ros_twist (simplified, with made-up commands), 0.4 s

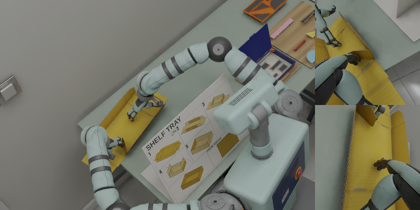R 588 -41 878, -19 -36 -91, 58 71 -40, 81, tips 13 -31 89, 18 110 90, 4 111 91. L 582 210 890, -4 35 -94, -9 93 35, 81, tips 13 31 89, 17 -110 90, 4 -111 91. Base. Camera -53 661 2340, 36 -43 -83, -82 -57 -6

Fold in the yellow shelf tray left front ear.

right_twist: {linear: {x: 0.000, y: 0.000, z: 0.000}, angular: {x: 0.00, y: 0.00, z: 0.00}}
right_gripper: {position: 0.081}
right_thumb: {thumb_x: 0.000, thumb_y: 0.000, thumb_z: 0.000}
right_index: {index_x: 0.000, index_y: 0.000, index_z: 0.000}
right_middle: {middle_x: 0.000, middle_y: 0.000, middle_z: 0.000}
left_twist: {linear: {x: -0.038, y: -0.057, z: -0.016}, angular: {x: 0.00, y: -0.01, z: 0.00}}
left_gripper: {position: 0.081}
left_thumb: {thumb_x: 0.000, thumb_y: 0.000, thumb_z: 0.000}
left_index: {index_x: 0.000, index_y: 0.000, index_z: 0.000}
left_middle: {middle_x: 0.000, middle_y: 0.000, middle_z: 0.000}
cmd_vel: {linear: {x: 0.000, y: 0.000}, angular: {z: 0.000}}
